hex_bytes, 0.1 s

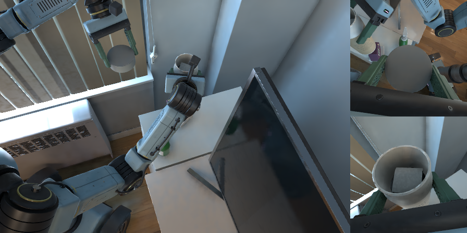R 61 751 516, 7 59 80, 100 0 -8, 77. L -132 659 504, 33 78 -54, -85 -1 -53, 78. Camera 1029, 3 90 43, 100 -4 0

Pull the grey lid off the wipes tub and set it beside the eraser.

7EA8B87FE73B80088464C7E17D87F78088027F261A
